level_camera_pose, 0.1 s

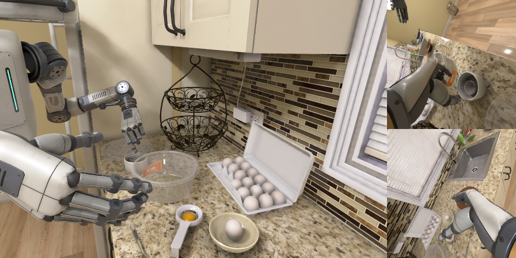R -100 156 288, 58 28 77, 69 34 -64, 96, tips 15 -12 123, 21 106 124, 4 106 125, -13 107 122, -28 104 102. L -207 377 831, 32 95 2, -8 0 100, 38, tips 14 -11 124, 15 -83 125, 6 -44 73, -10 -40 65, -22 -40 58. Camera 477, 1 34 94, 100 -3 0
R475539322558528577569534436096t500500500i500500500m500500500r500500500l500500500 L448594458532595502492500600038t500500500i500500500m500500500r500500500l500500500

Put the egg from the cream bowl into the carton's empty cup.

L452583454532595502492500600039t501500500i500499500m500500501l500500501
